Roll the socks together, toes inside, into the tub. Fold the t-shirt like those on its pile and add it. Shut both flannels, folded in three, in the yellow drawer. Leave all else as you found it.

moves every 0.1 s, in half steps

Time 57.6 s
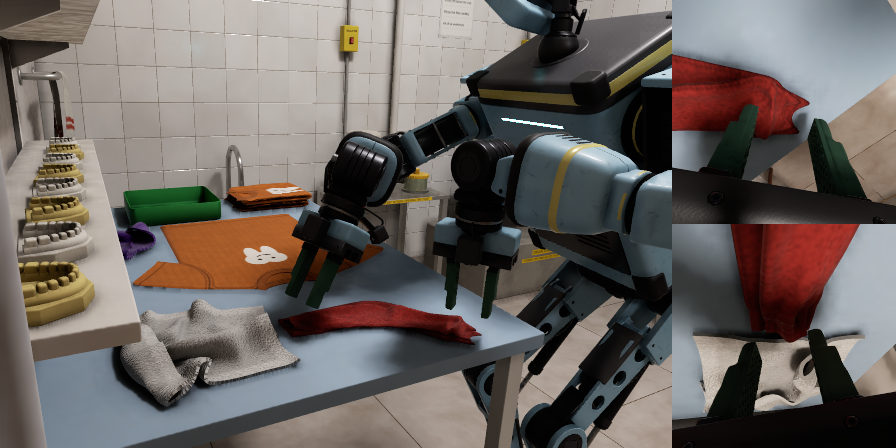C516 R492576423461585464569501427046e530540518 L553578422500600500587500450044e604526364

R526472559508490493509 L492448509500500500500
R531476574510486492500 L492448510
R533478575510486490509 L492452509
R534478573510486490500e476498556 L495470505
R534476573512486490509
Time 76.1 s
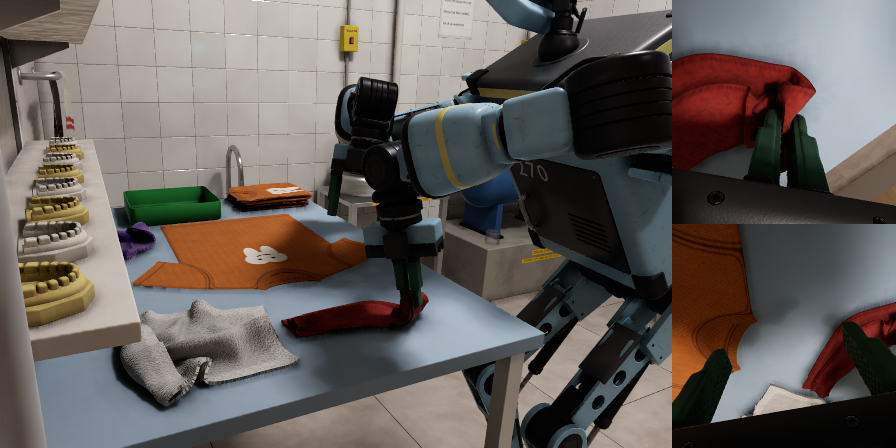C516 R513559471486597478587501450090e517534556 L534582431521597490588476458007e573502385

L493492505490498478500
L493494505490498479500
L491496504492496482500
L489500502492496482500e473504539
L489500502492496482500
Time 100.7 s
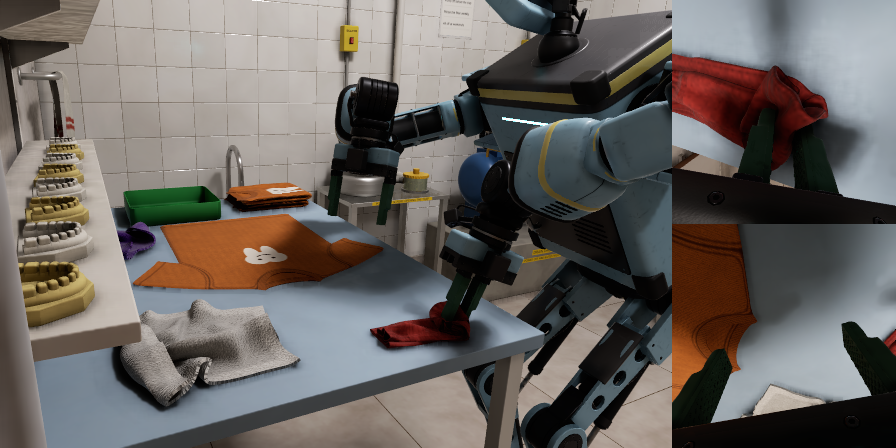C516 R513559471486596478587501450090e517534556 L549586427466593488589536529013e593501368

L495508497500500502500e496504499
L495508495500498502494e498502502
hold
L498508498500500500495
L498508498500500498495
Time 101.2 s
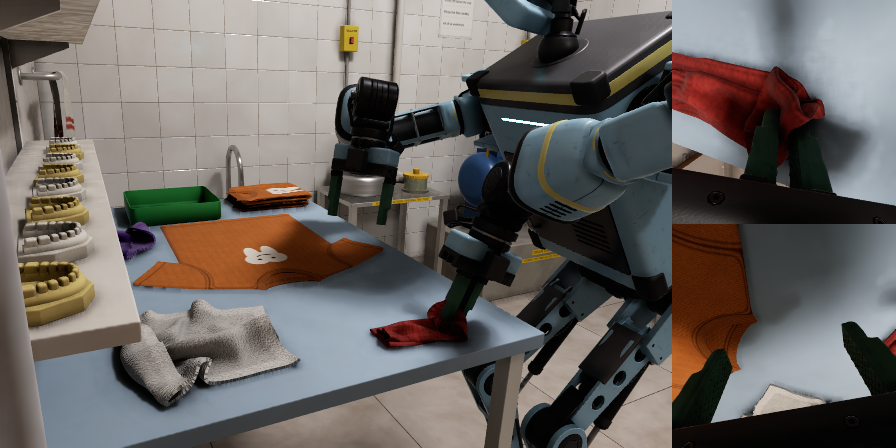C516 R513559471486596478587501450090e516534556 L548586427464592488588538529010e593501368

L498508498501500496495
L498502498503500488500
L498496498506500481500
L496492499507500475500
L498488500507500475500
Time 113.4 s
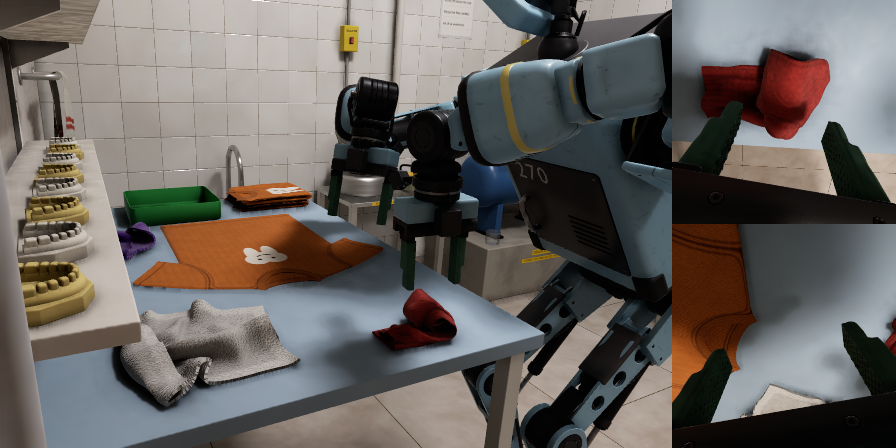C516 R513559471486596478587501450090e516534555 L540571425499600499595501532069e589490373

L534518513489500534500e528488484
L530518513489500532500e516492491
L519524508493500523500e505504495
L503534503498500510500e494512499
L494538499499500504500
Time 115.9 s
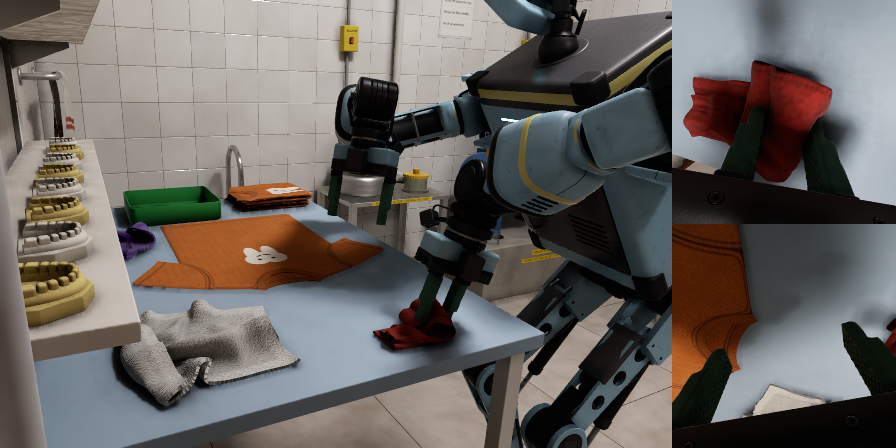C516 R513559471486596478587501450090e516534556 L540586425469594489590533530025e590498371

L492504498
L495504497500500502493
L493504496499500504500
L495506497499500504492
L493506496
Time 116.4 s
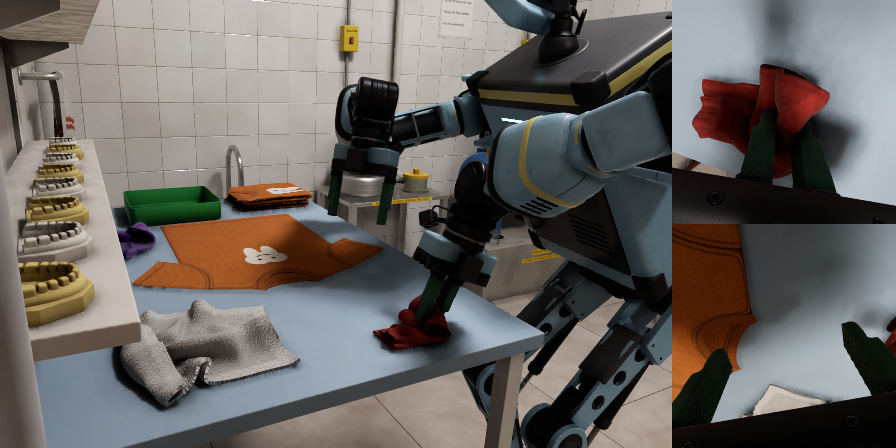C516 R513559471486596478587501450090e516534556 L538586425465593489588536529014e590499371

L493508496498500502500
hold
hold
L500506500500500498490
hold
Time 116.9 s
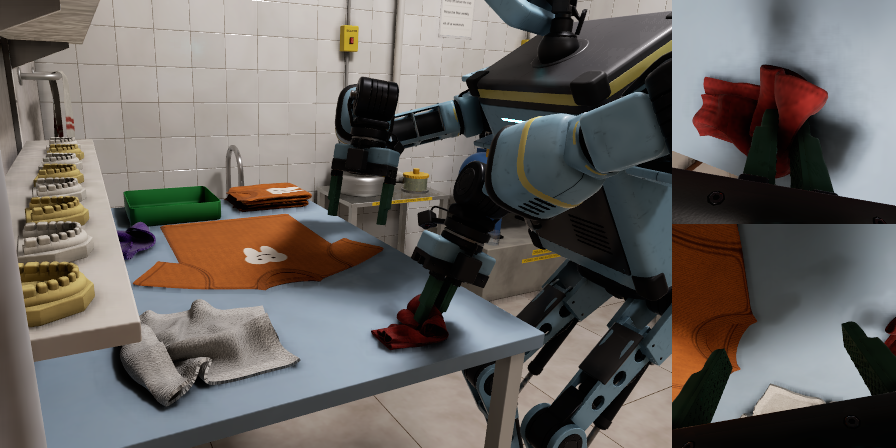C516 R513559471486596478587501450090e516534556 L538586425465593488588537529011e589499371

L498508500500500500496
hold
L500506500500502498494
hold
L498504498504500493500
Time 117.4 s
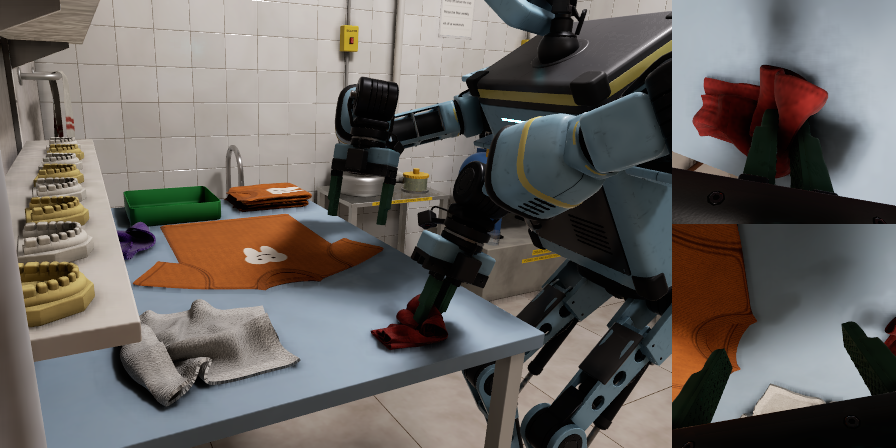C516 R513559471486596478587501450090e516534556 L538586425465593488588537529011e589499371

L498498498505500485500e497484505
L498492498507500479500
L498488498507500475500
L497484497509500475500
L497482497509500475500
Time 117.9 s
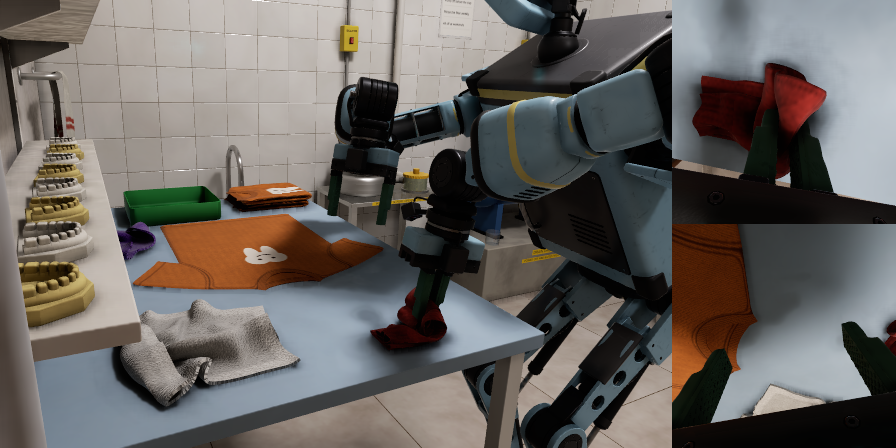C516 R513559471486597478587501450090e517534556 L537583424484599495594517531011e589495372

L500488498506500481500
L500494500
hold
hold
hold
L496500499504500489500
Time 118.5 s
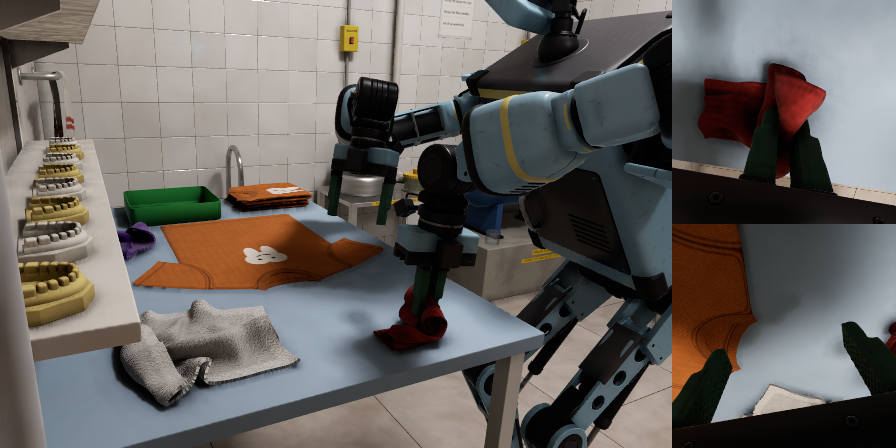C516 R513559471486596478587501450090e517534556 L537582424491600497595510531011e588495373

L495500497507500477500
L493500496510500472500
L493500496510500472500
L493498496510500473500
L493498496508500473500
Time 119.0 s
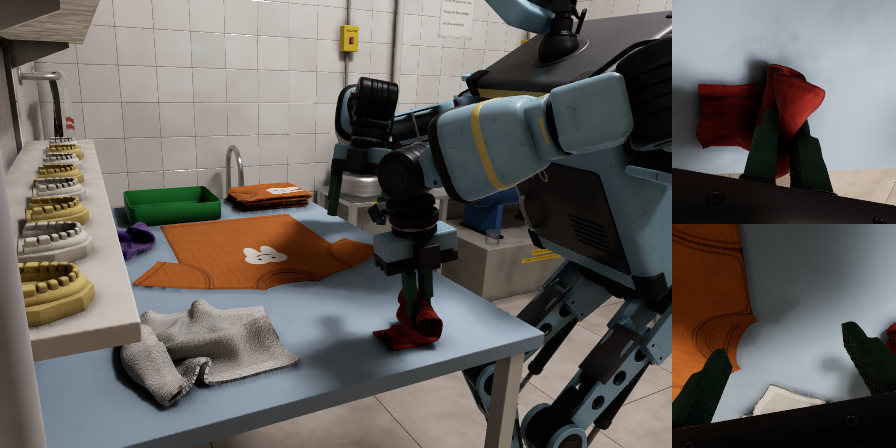C516 R513559471486597478587501450090e516534556 L535581423516599505594483531011e584498376

L491498496508500473500e470510524
L491500496510500473500
L491498496509500475500
L491500496509500475500
L489502496507500475500
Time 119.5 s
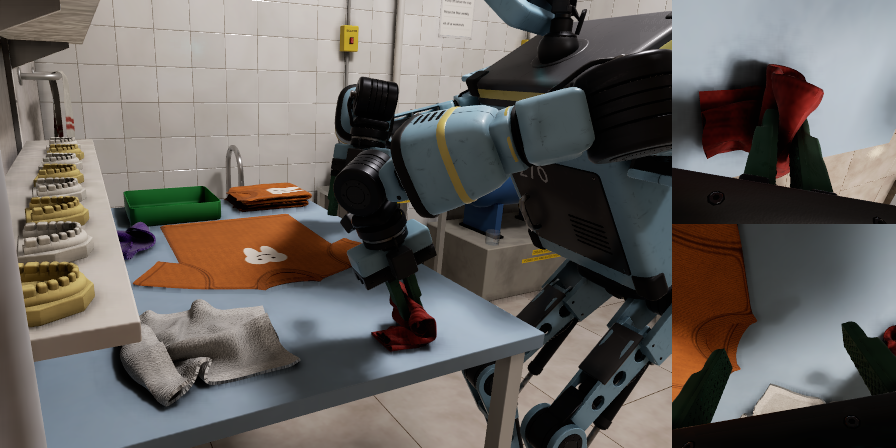C516 R513559471486596478587501450090e516534556 L532581421539591513587459529011e576502382

L487502495507500475500
L487500493507500477500
L487502493507500477500
L485504493507502475500
L481508492509502475500
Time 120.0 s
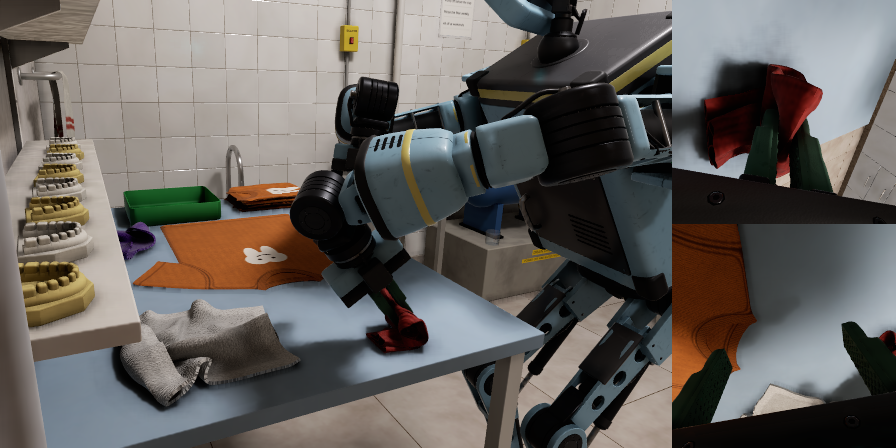C516 R513559471486596478587501450090e516534556 L528582420558579519575439525011e568511391

L481508492509500475500
L484508490507500475500
L489504494504500482500
hold
L498500498500500500500
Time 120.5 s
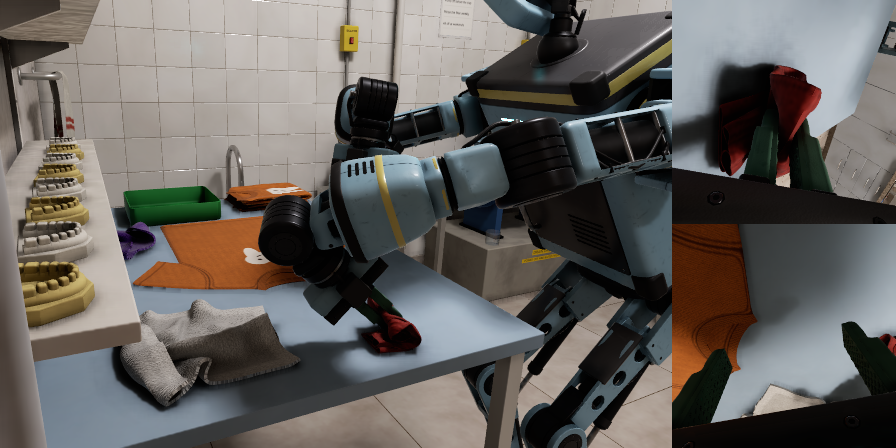C516 R513559471486596478587501450090e516534556 L525583418569569522566428522011e561521405

hold
hold
hold
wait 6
L496504499
L492508498500500500510
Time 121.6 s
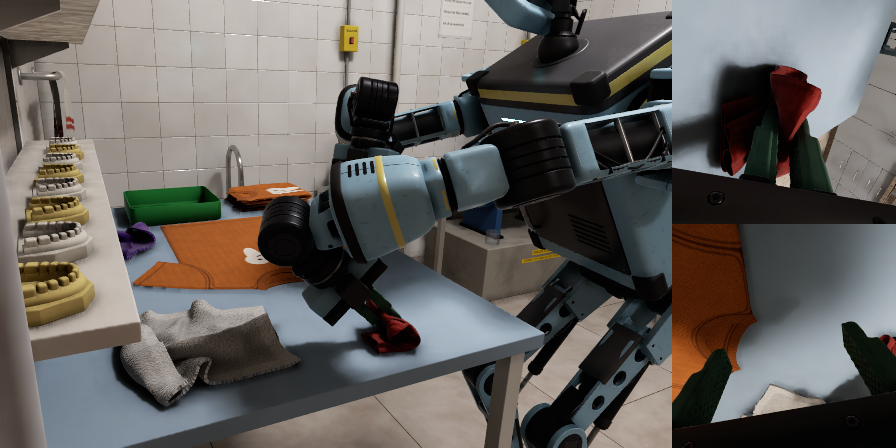C516 R513559471486596478587501450090e516534556 L525584418568569523566428522011e561521405

L496504499500500500505
L504496501500500500517
L508490502500500502500
L506488501499500504516
L494484499496500511500
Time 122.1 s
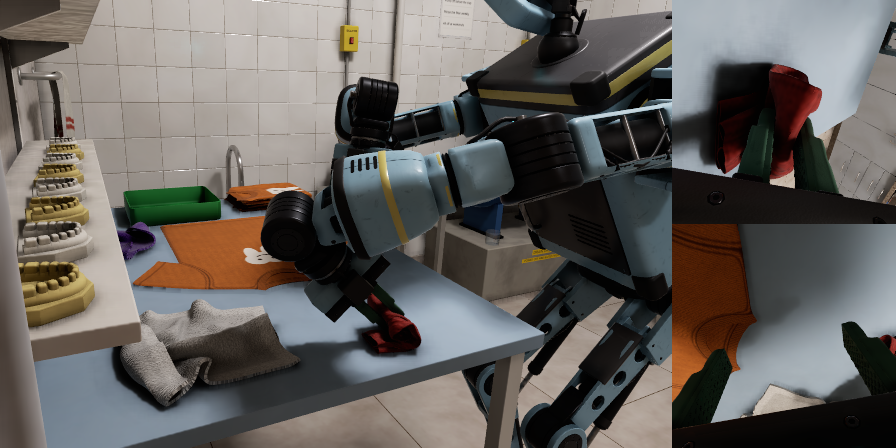C516 R513559471486596478587501450090e516534556 L525582418567571522568430522022e561519403

L481480494494500517518
L475476493493500521500
L479478493493500523509
L491478496491500523500
L504480501491500523509e530448457
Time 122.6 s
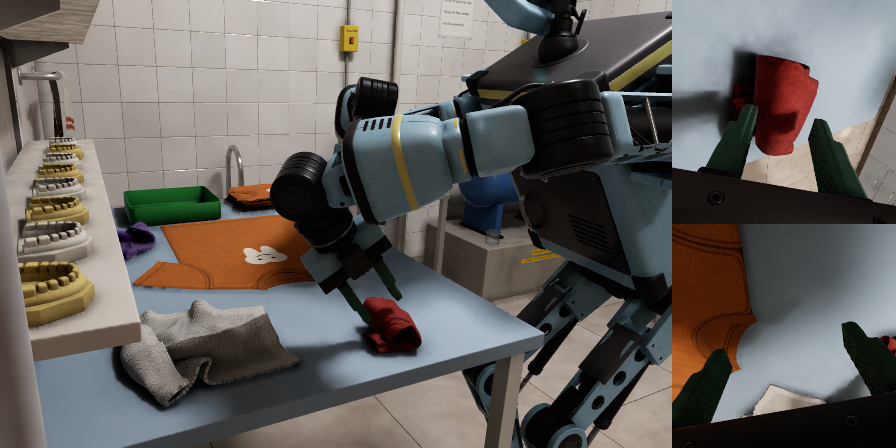C516 R513559471486596478587501450090e516534556 L521576417551584516580447527050e565510396

L511482504493500525500
L513482505493500523510
L511480504493500523500
L511480504493500523509
L511480504493500523500
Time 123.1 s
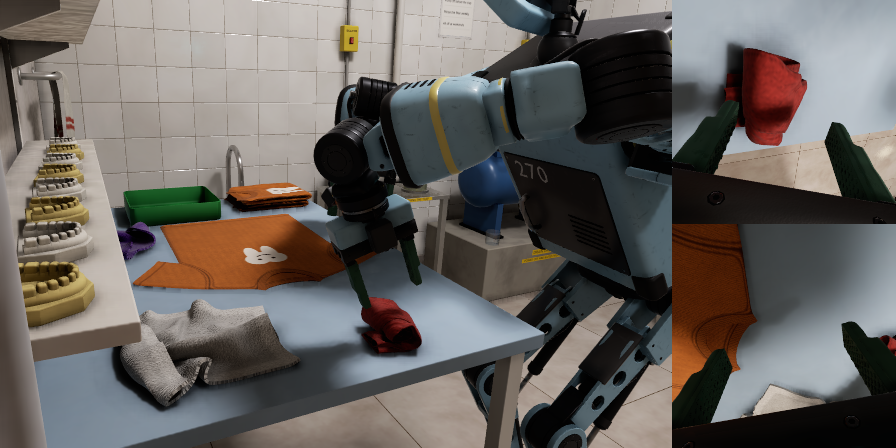C516 R513559471486596478587501450090e516534556 L524571418531595510590468530071e575498385

L511480504493500523509
L511480504491500523500
L511482504491500523500
L505488503
L502496500499500504500
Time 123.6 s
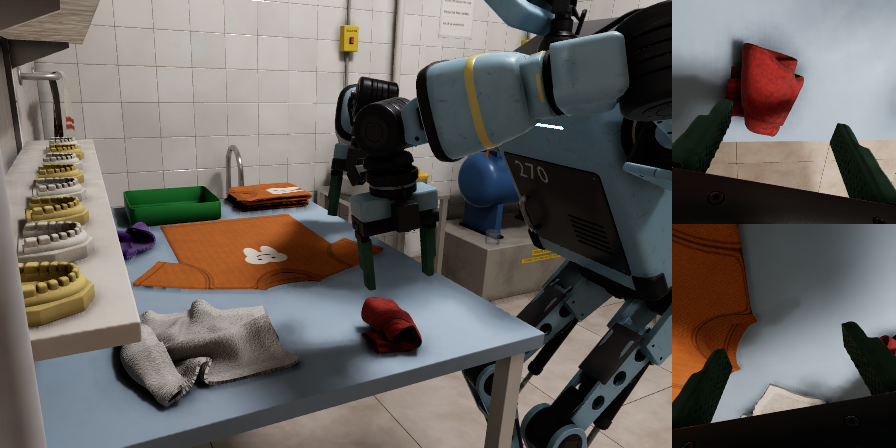C516 R513559471486596478587501450090e516534556 L526567419514599504594486531080e582491379

hold
L500500500
R501500496500498500503 L502498498
R503500484500488500500 L510490484499500504500
R506500471500478498500 L520480465499498506500
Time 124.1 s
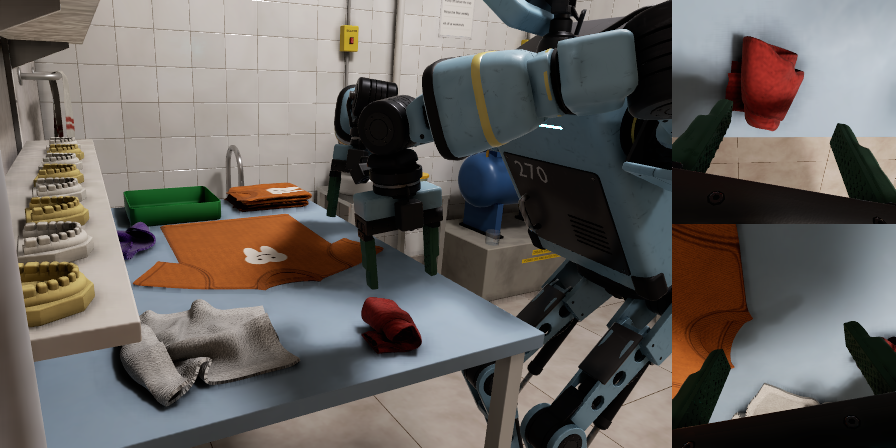C516 R513559469488597477589501455093e516534554 L528565417512599504594487531080e584490378

R510498463500474498500 L523474458498498508500e545478473
R510500461500474500503 L524474456498500508500e547480473
R508500463498474500500 L523474460496500507500
R508502463498474500500 L525476458497500505500
R508500463500474500500 L525476458499500506500
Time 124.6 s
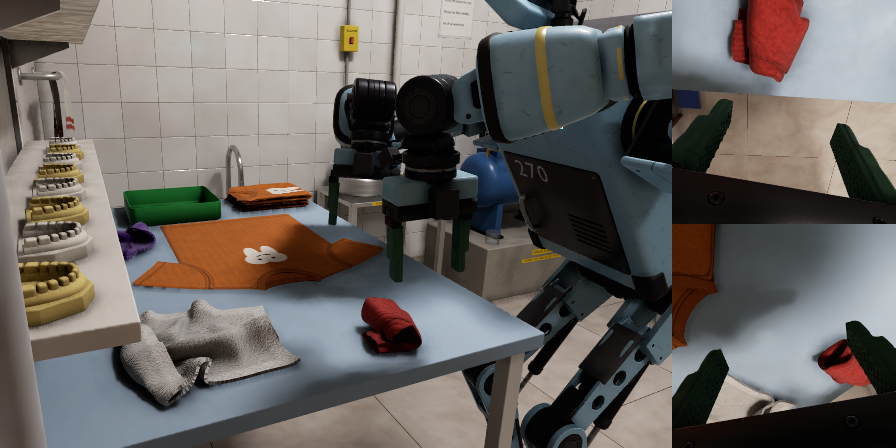C516 R516559458494597475598500478096e517533546 L534558405505600502595494532080e597487370

R510500463500474500504 L523476458499500506500
R510498463500474498500 L523476458496500507500
R508500461500474498500 L523476458496500507491e550510476
R511508447498474500500 L527480453e549526474
R512518433498476500500 L530486447500500500482e548528476
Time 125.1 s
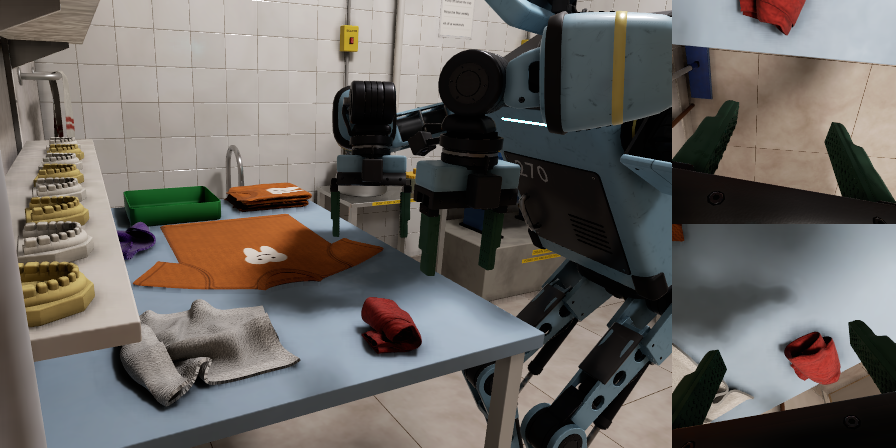C516 R519560446501597474600499503100e519531536 L541552393500600500595500532065e610489363

R512522427500478500500 L533490444
R514522427500478500500 L533490444500500500491
R514520427498478500500 L530488445
R514522425498478500500 L530488445500500500491
R514522425498478502500 L531488443
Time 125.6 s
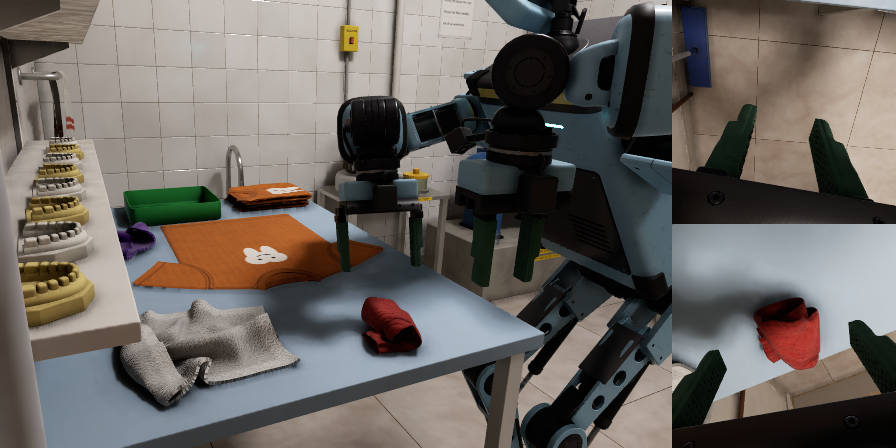C516 R522567426507597475597499524100e526529517 L549549378500600501595500532044e623494358

R513520431498478502500 L530490447e537520491
R507510457 L519494467e522518494
R501504486500496500500 L506498489
R498500502
hold
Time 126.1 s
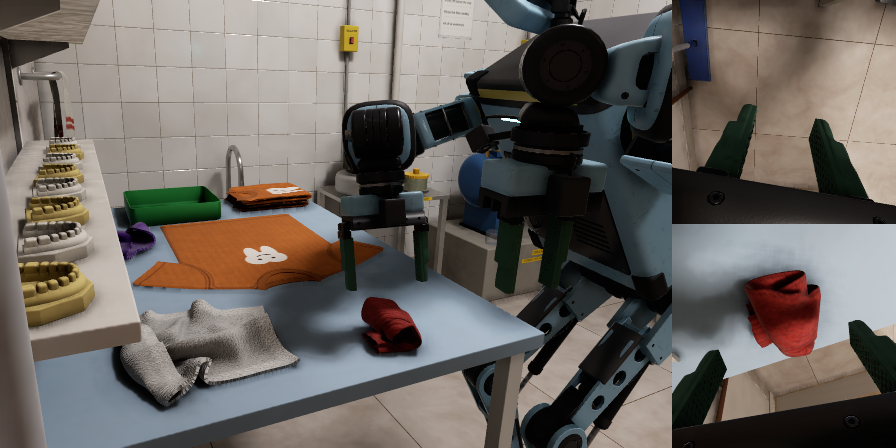C516 R523569419509597476595499532100e532527508 L552548372500600500595500532044e628497357

R500502498
R504520491
R506540483
R506546483
R504528489
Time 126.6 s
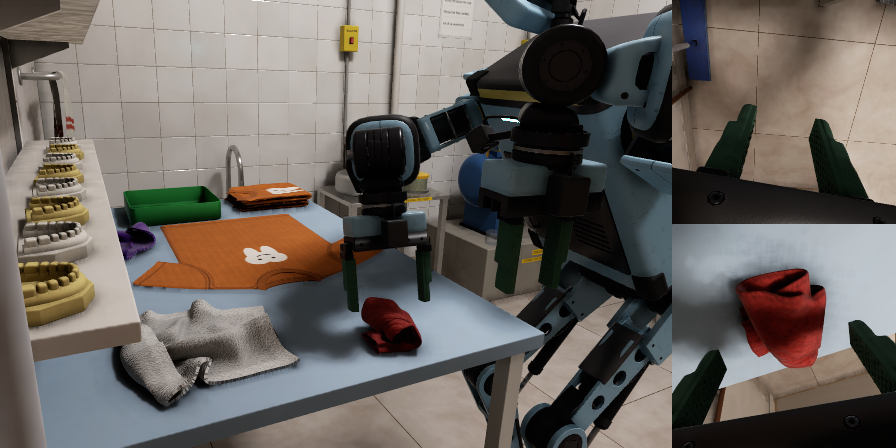C516 R524576416509597476595499532100e535529505 L552548372500600500595500532044e628497357

R501510496500502502500
hold
hold
R500482502500500500460
R499466504500500500460e490480508
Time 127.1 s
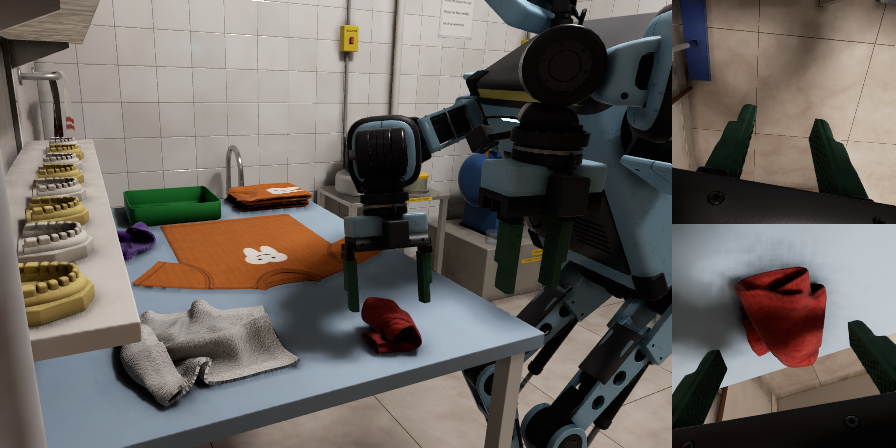C516 R524574416508597476595500531092e535529505 L552548372500600500595500532044e628497357

R499458506498500500460
R496462507500500500460
R499476504500500500460
R500490500500500500464
hold
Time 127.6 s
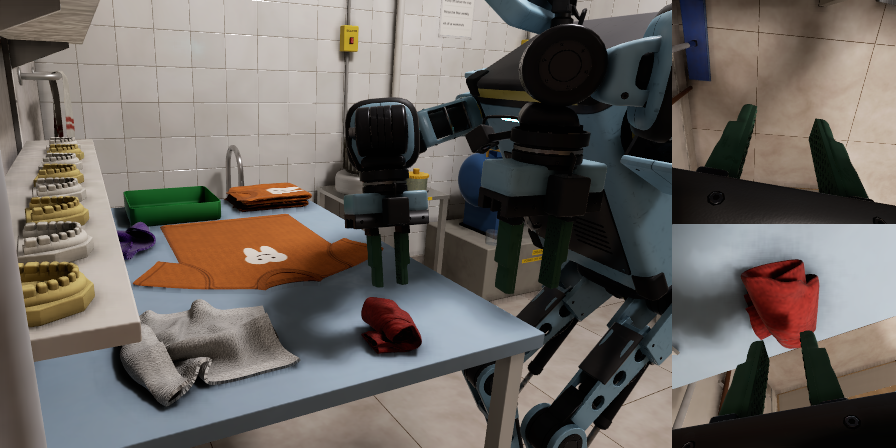C516 R524568417508597475595500531021e533526506 L552548372500600500595500532044e628497357

hold
R500504498496498499516
R500508498491498496532
R500510500489500496500
R500508500489500496527
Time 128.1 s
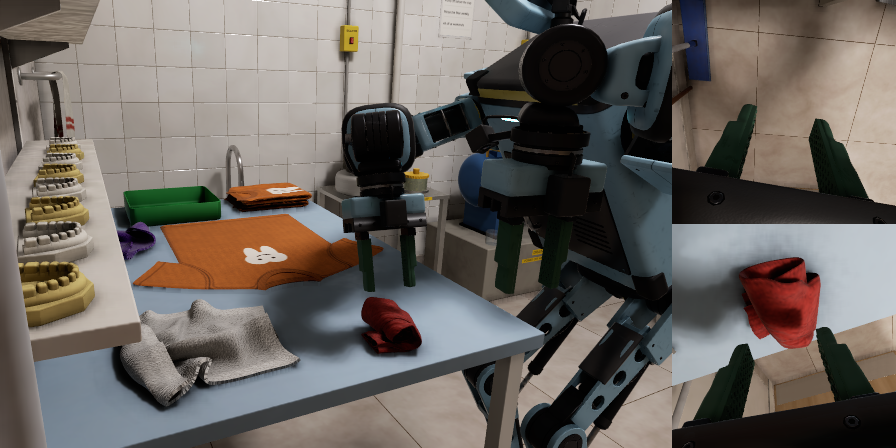C516 R524569417510595469595500532059e532528509 L552548372500600500595500532044e628497357

R500508498489500496500
R500508498489500496518
R502508498489500496500
R500508500489500496518
R500508500489500496500
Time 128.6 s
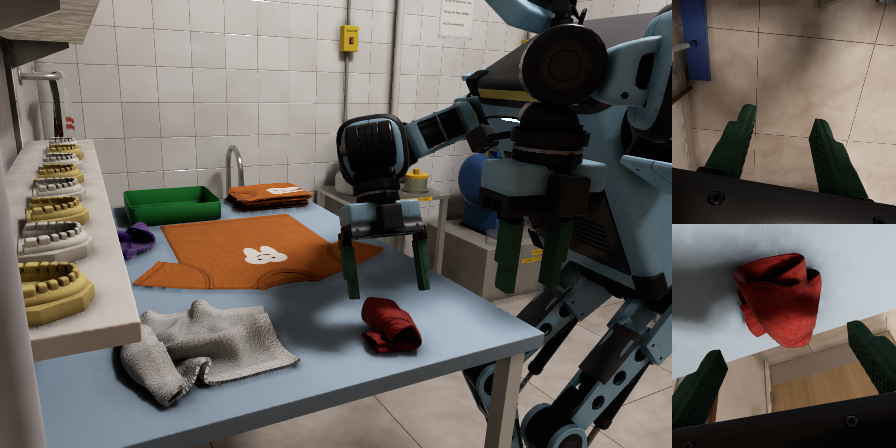C516 R524571416514590459595499532100e530534514 L552548372500600500595500532044e628497357

R500510498488500497500
R501524496
R503538495
R504544493
R504546493
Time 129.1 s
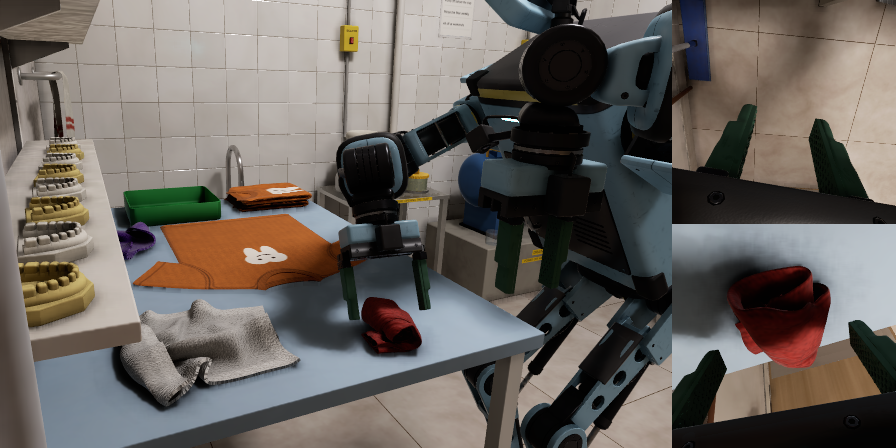C516 R525579415515588456595500532100e531539515 L552548372500600500595500532044e628497357

R502546492
R501542494
R501524496
hold
hold
R500500500500500500490
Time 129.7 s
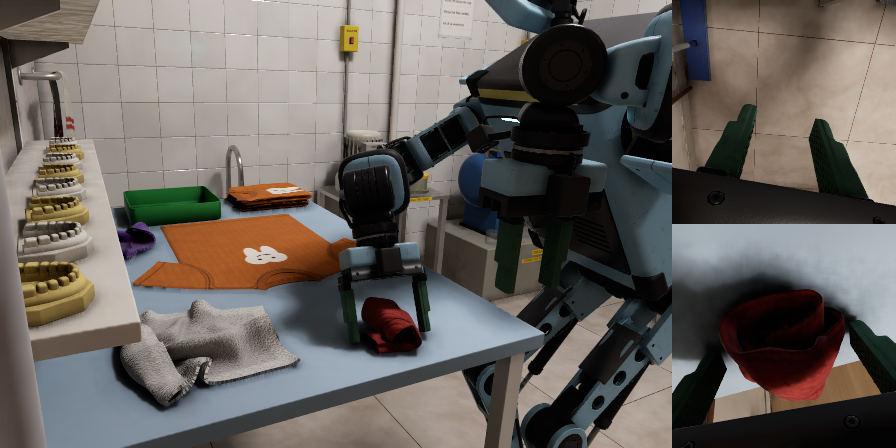C516 R525586414515588456595500532100e534543514 L552548372500600500595500532044e628497357

hold
hold
hold
R500500500500500500490
hold
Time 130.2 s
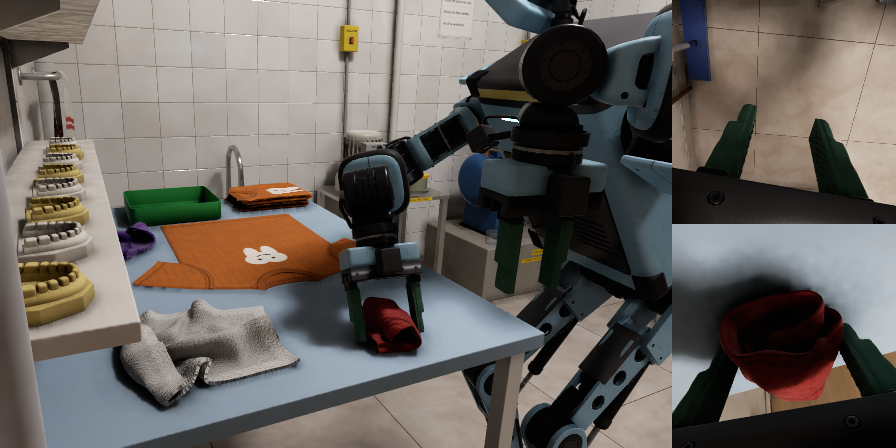C516 R525586414515588456595500532080e534543514 L552548372500600500595500532044e628497357

R500500500500500500490
hold
R500500500500500500490
hold
hold
hold
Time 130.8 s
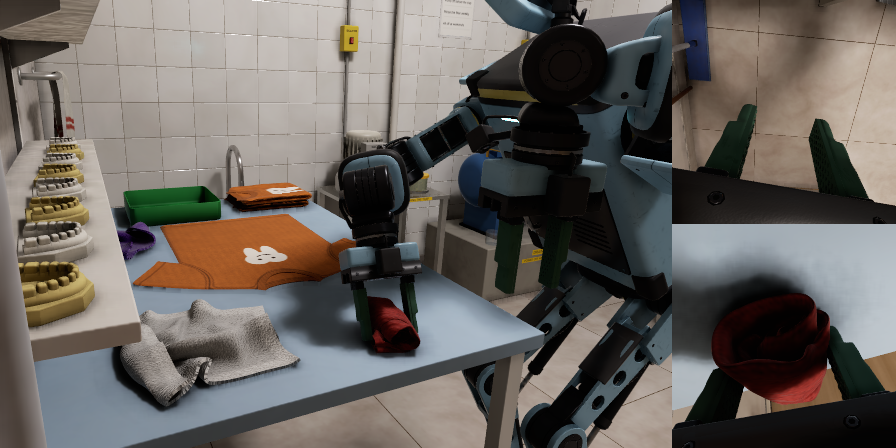C516 R525586414515588456595500532060e534543514 L552548372500600500595500532044e628497357

R500500500500500500490
hold
hold
hold
R500500500500500500490
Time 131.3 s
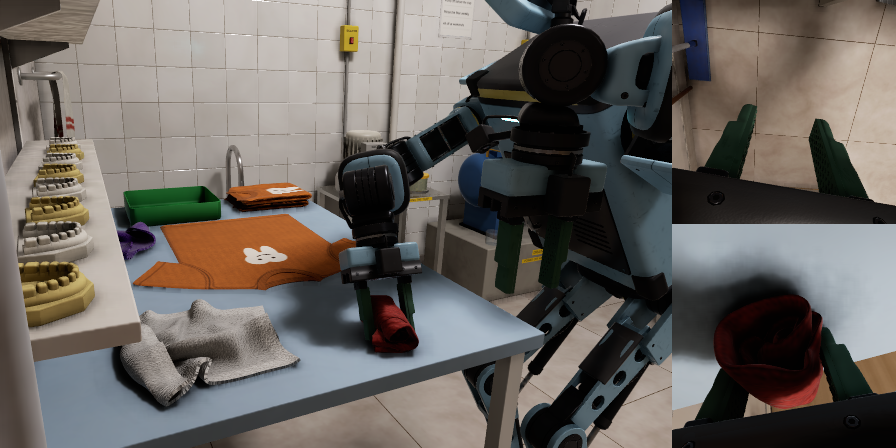C516 R525586414515588456595500532043e534543514 L552548372500600500595500532044e628497357

hold
hold
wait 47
R500500500500500500490
hold
R500500500500500500497
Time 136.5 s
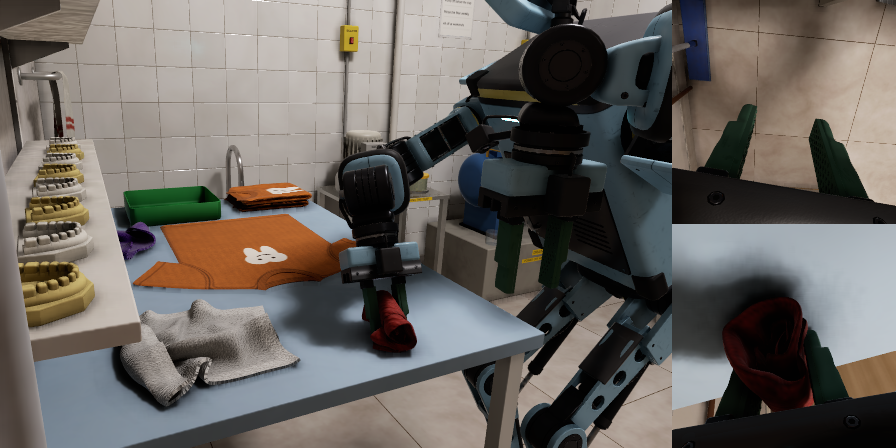C516 R525586414515588456595500532031e534543514 L552548372500600500595500532044e628497357

hold
R500502500500500500490
hold
hold
hold
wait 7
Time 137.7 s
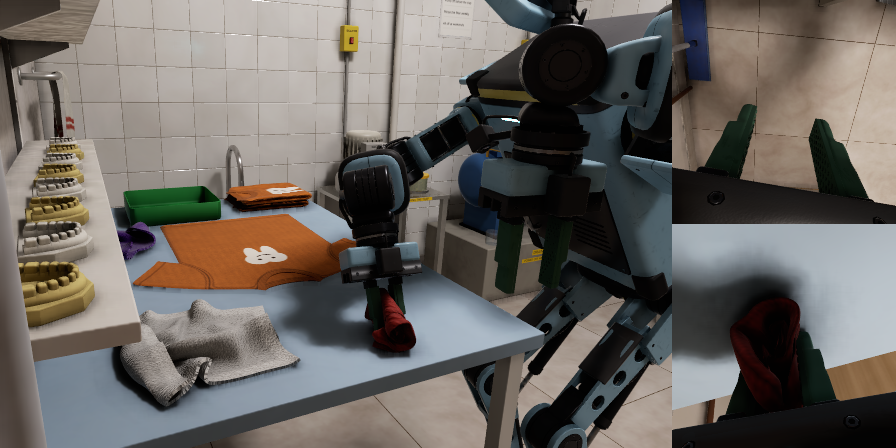C516 R525586414515588456595500532020e534543514 L552548372500600500595500532044e628497357

R500484502e491488504
R497466505
R496458509
R498460510
R499476504
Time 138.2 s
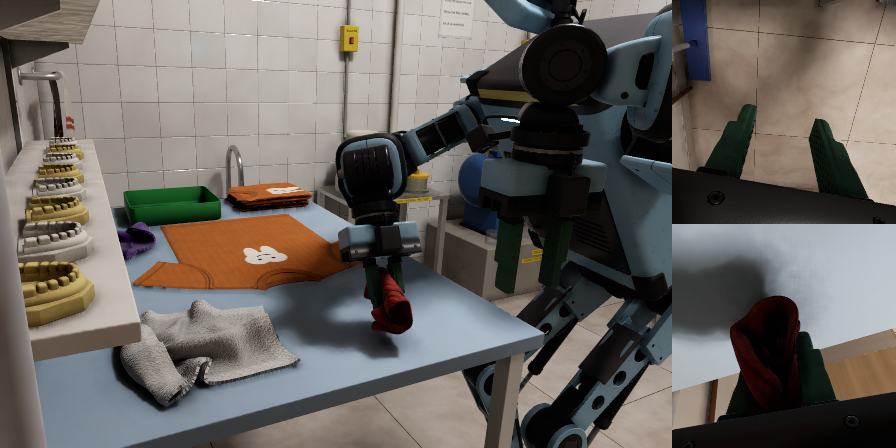C516 R525578416515588456595500532020e531539516 L552548372500600500595500532044e628497357

R500490500
hold
R500500500
hold
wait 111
R495474522502514500500
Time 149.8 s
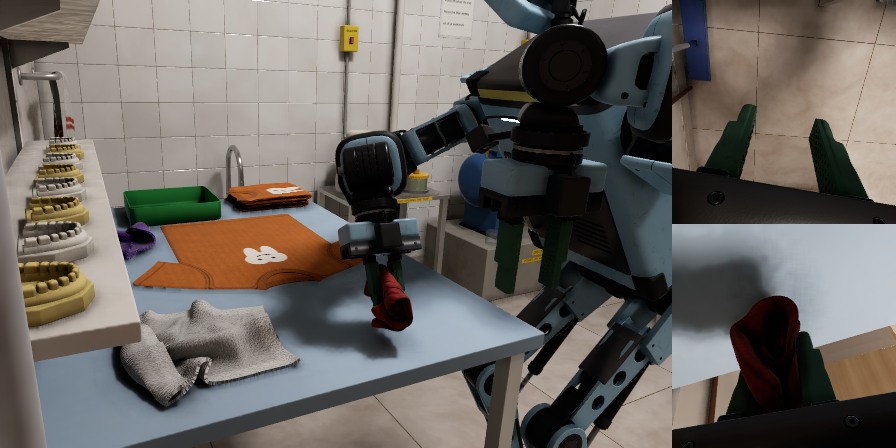C516 R525578416515588456595500532020e530539516 L552548372500600500595500532044e628497357

R489448543506526501497
R484438554506530501500
R489438553506532499496
R487438550506532499500
R489442553508530500500
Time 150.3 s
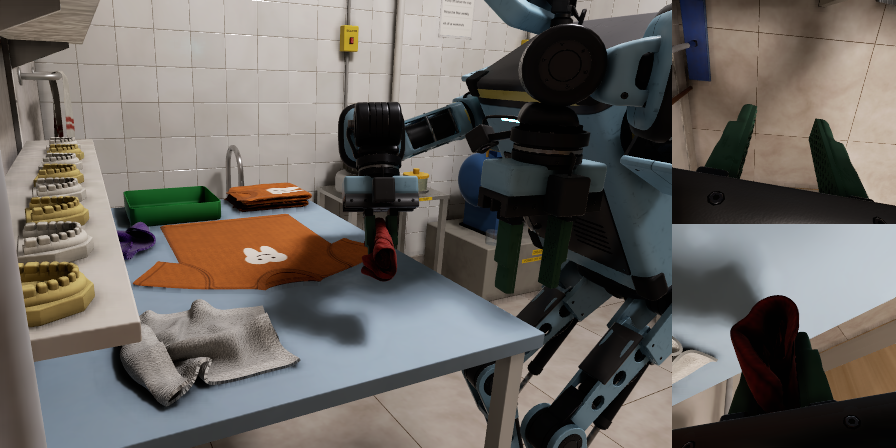C516 R521562428503590457600499505018e523535526 L552548372500600500595500532044e628497357

R488462565508530500500
R486480575507532497500e478494555
R485490581507532495500
R487490581509532496500
R489490581509532496500
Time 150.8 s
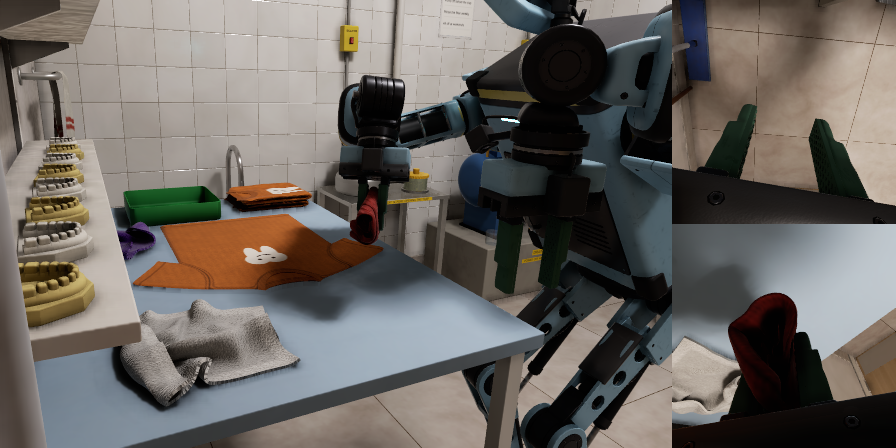C516 R518556448493593464597498476018e518533541 L552548372500600500595500532044e628497357

R487490579507532497500
R487490581507532497500
R487490581509532496500e492492556
R487488581509532496500e489474563
R487488579507530497500e489458571
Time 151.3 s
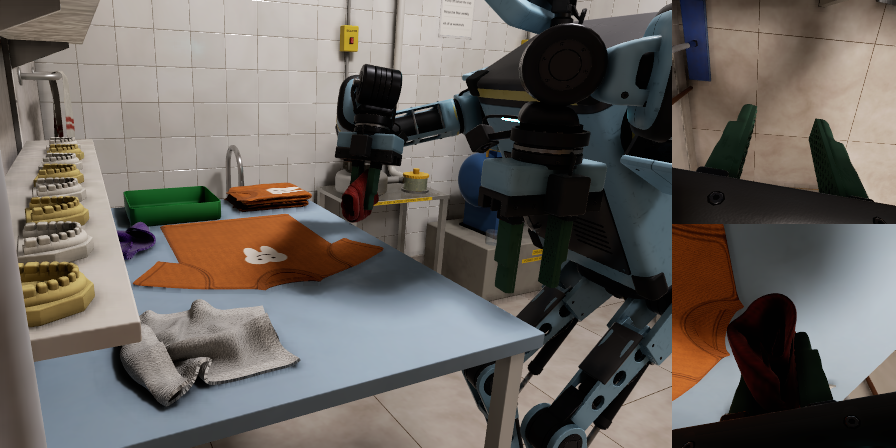C516 R514553470487595473585497448018e516531556 L552548372500600500595500532044e628497357

R489488581507532495500e492458574
R489488581507532495500e497456569
R489490581507532495500e501458570
R489488579507532497500e506468567
R489488581507532497500e510466566
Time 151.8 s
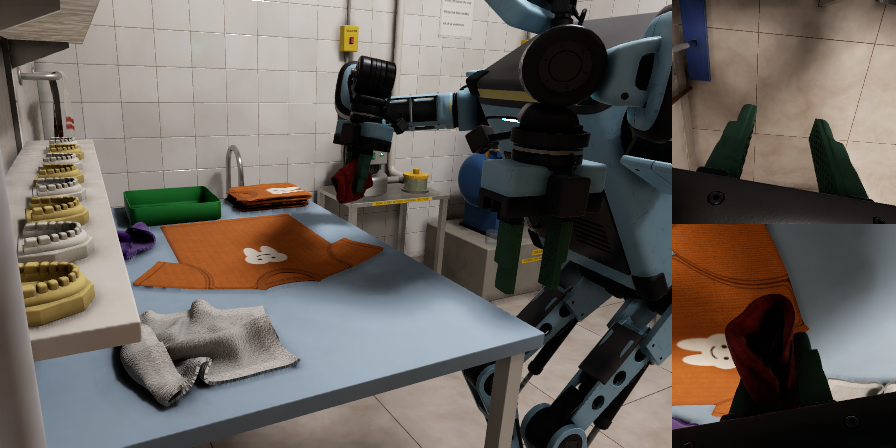C516 R511550492483597483566498425018e516520576 L552548372500600500595500532044e628497357

R489488579507532495500e513468564
R488494573504534493500e516482559
R490500567502534492500
R491504563500534492500
R491504563498536489500
